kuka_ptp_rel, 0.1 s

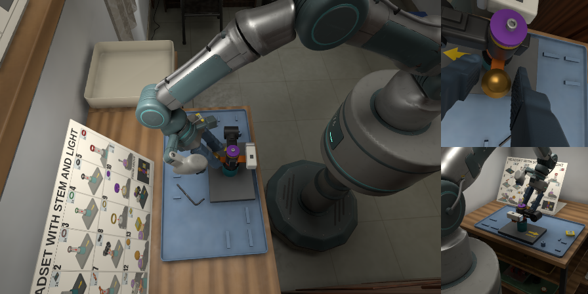R joints -21 59 71 14 82 5, 524 255 123, -58 3 -81, -13 98 13, 41. Torso joints 263. Camera 464 571 801, 8 -48 -88, -98 -22 3

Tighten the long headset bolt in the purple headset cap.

PTP_REL {A1 -0.03, A2 -0.44, A3 0.18, A4 0.01, A5 0.25, A6 0.08}
